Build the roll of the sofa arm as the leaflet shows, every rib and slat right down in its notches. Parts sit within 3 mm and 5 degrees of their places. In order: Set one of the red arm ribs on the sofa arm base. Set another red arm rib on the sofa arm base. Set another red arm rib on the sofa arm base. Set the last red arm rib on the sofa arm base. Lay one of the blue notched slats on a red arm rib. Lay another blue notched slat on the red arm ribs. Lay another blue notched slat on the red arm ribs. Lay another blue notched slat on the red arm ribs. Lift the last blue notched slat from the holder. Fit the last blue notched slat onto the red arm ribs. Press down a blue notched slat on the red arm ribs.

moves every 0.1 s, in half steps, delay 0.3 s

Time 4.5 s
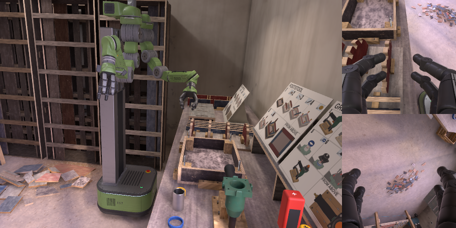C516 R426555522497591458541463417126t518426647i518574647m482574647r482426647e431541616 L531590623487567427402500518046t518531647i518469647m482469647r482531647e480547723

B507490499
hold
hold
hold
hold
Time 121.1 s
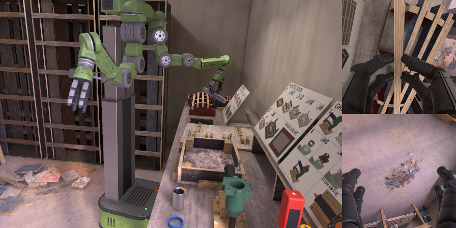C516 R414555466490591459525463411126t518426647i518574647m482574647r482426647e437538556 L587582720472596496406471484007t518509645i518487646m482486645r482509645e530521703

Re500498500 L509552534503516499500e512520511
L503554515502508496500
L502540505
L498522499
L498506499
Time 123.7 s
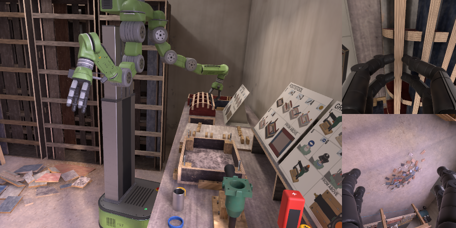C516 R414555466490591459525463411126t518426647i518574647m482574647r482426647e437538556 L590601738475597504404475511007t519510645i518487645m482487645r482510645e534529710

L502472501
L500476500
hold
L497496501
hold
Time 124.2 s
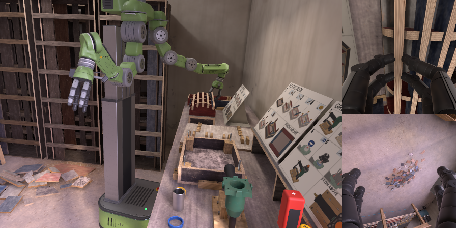C516 R414555467489591459525462411126t518426647i518574647m482574647r482426647e437538556 L590597739474597504404474511007t519510645i518487646m482487645r482510645e534528710

hold
hold
hold
L496506503501500503500
L495516504
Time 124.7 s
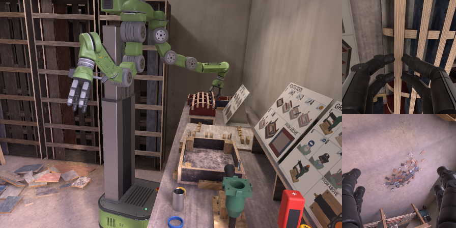C516 R414555467490591459525462411126t518426647i518574647m482574647r482426647e437538556 L590596739474597504404474511007t519510645i518487646m482487645r482510645e534527710

L494522503
L494522503
L495520502
L495518502
hold
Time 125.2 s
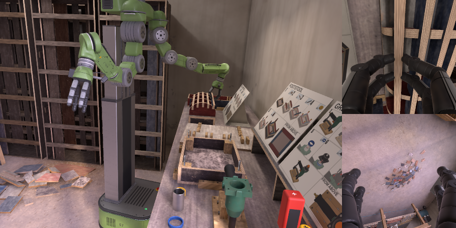C516 R414555467490591459525462411126t518426647i518574647m482574647r482426647e437538556 L590599739473596504404473511007t519510645i518487646m482487645r482510645e535528710

hold
L497516501
hold
hold
L495490502i499545465m499545465r499457468
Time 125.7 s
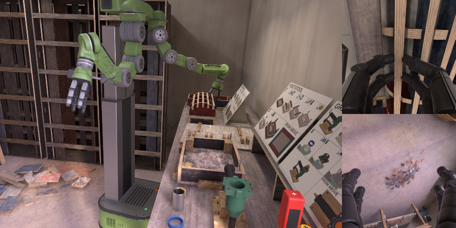C516 R414555466490591459525463411126t518426647i518574647m482574647r482426647e437538556 L590600739474596504404474511007t519510645i518487645m482487645r482510645e535528710

L495464502499502502500
L499432502500504500500
L496414500498508499500e493476496
L494424499497520496500e491488495
L494448499497532496500
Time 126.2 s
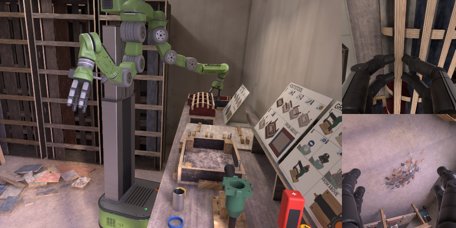C516 R414555467489591459525462411126t518426647i518574647m482574647r482426647e437538556 L590597739473596504404473512007t519510645i518487645m482487645r482510646e535528710

L496476498496538495500
L500492500496540495500
L502500501493542496500
L500500500494542494500
L497500501494542494500
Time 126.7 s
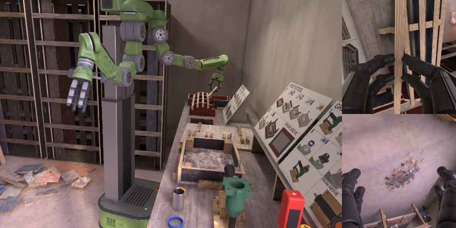C516 R414555466490591459525462411126t518426647i518574647m482574647r482426647e437537556 L589582739478597507408477532007t519510645i518487645m482487645r482510646e531526708

L496498500497540494500
L496496500497540494500
L496498498494542494500
L500498500494542494500
L499500502494542494500
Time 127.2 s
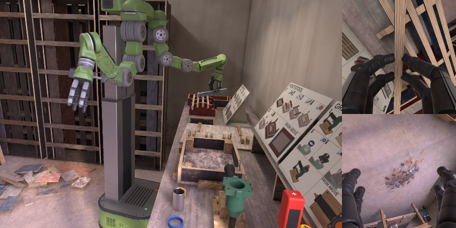C516 R414555467490591459525462411126t518426647i518574647m482574647r482426647e437537556 L590582739487599510426484565007t519510645i518488645m482487645r482510646e527532707

L499498502494542494500
L497500501495540497500
L497498501494540499500
L498498499491542500500
L500498500491542500500
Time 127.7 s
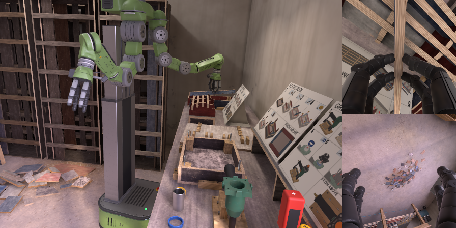C516 R414555467490591459525462411126t518426647i518574647m482574647r482426647e437537556 L590582739496600508456491589007t519510645i518488645m482487645r482510646e523536706

L500498500493542501500
L499500502493542501500
L500500500492542502500
Re500498500 L499498502492542502500e509504509
L501498503493542501500
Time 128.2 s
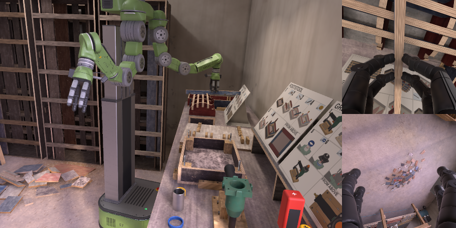C516 R414555467490591459525462411126t518426647i518574647m482574647r482426647e437537556 L590582738498600503493497600007t519510645i518487645m482487645r482510646e522537708

L499500502492542502500
L500498500492542502500
L498498499492540502500
L499496502492540502500
L499498502494542503500
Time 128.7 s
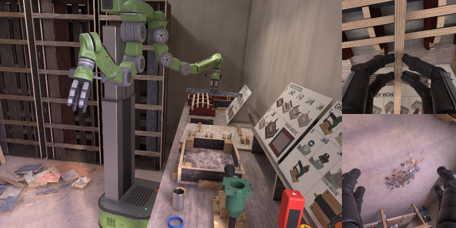C516 R414555467490591459525463411126t518426647i518574647m482574647r482426647e437537556 L591582738497600496532504595007t519510645i518488645m482487645r482510646e524537710

L500498500495542504500
L501500498495542504500
L500498500495542504500e517480502
Re501496503 L500498500496540507500e516472500
L500498500498540508500
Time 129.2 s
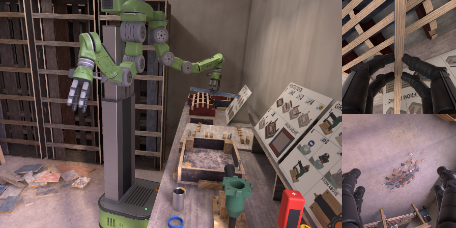C516 R414555467490591459525462411126t518426647i518574647m482574647r482426647e437537556 L591582738492599492565512575007t519510645i518488645m482487645r482510646e527535712

L498498499497542505500
L498498499497542505500
L501498498498540508500
L501498498498542508500
L500498500497542505500
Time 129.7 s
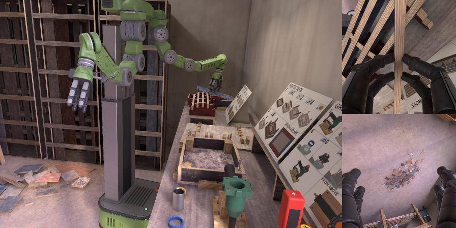C516 R414555467490591459525462411126t518426647i518574647m482574647r482426647e437537557 L591582738483598493588519544007t519510645i518488645m482487645r482510646e532530712

L498500499497540505500
L498508499496538507500
L500520500499534506500
L500538500500524504500
L498550499499514502500
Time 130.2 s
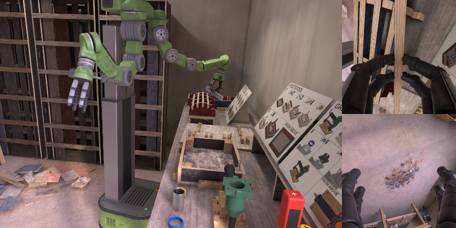C516 R414555467490591459525462411126t518426647i518574647m482574647r482426647e437537557 L591583738475597499596525508007t519510645i518488645m482487645r482510646e535529711

L498552499
L497544501
L497524501501500498500
L497506501
hold
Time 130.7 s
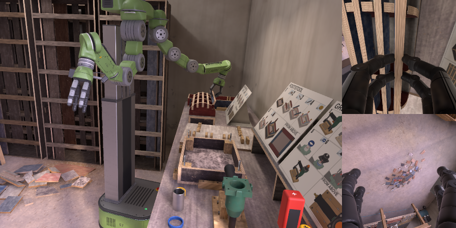C516 R414555467490591459525462411126t518426647i518574647m482574647r482426647e437537557 L591593737471596502595529489007t519510645i518488645m482487645r482510646e537532710

hold
hold
L496506500
L495516502499500497500
L493520501
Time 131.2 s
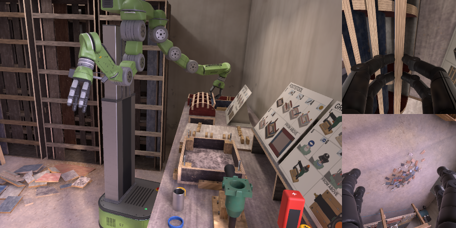C516 R414555467490591459525462411126t518426647i518574647m482574647r482426647e437537557 L591596737471596503595529489007t519510645i518488645m482487645r482510646e537533710

L492520502
L493520501
L493522501t501470482i499545466m499545466r499457468
L493524501
Lt500468479i500544467m500544468r500456466
